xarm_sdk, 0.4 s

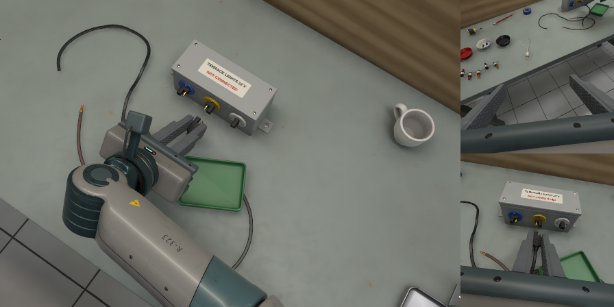R 529 -629 873, 54 -54 -65, -71 -71 0, 16. L 561 67 1031, 34 -68 -65, -90 -44 -1, 128. Camera 246 -586 1564, 31 -13 -94, -21 -98 7
right.set_servo_cartesian([528.9, -629.1, 873.0, -179.9, -49.7, -45.1])
right.set_gripper_position(106)
left.set_servo_cartesian([561.4, 66.5, 1031.2, -178.9, -49.4, -64.4])
left.set_gripper_position(850)

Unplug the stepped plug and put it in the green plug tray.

right.set_servo_cartesian([515.0, -613.9, 871.0, -179.9, -49.4, -45.1])
right.set_gripper_position(0)
left.set_servo_cartesian([562.5, 66.0, 1030.6, -178.9, -49.4, -64.3])
